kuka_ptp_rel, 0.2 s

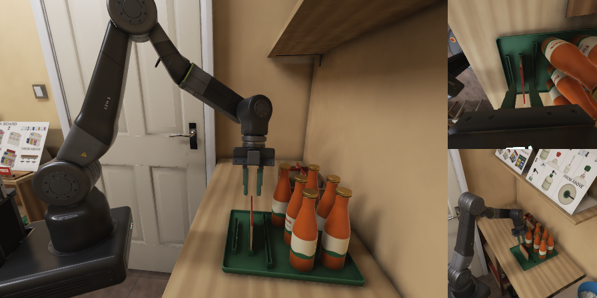R joints 3 35 88 -15 64 121, 519 -138 136, -12 -23 -96, 90 -44 0, 24. Torso joints 463. Base. Camera 281 -590 414, 31 90 -29, 94 -33 -1

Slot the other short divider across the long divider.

PTP_REL {A1 0.14, A2 0.57, A3 0.52, A4 -0.17, A5 -1.08, A6 0.20}
